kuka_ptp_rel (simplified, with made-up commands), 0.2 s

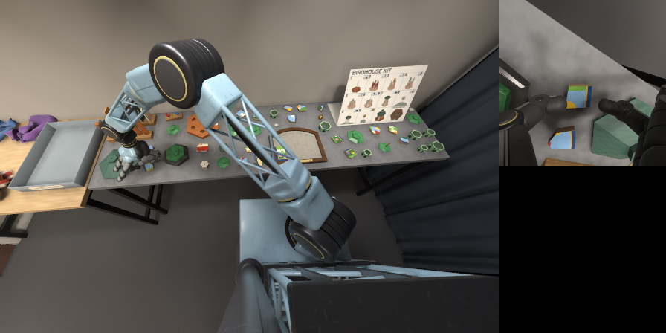R joints -46 53 24 82 -15 44 -51, 413 725 39, -10 14 -99, -52 84 17, 46, tips 0 -35 157, 30 122 160, 0 33 160, -30 123 158. Torso joints 471. Base. Head -2 63. Camera 3 202 802, 45 -1 -89, -3 -100 0

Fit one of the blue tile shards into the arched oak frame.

PTP_REL {A1 -0.27, A2 1.12, A3 -0.29, A4 -0.31, A5 -0.27, A6 -0.81, A7 0.07}
GRIP(45.4)
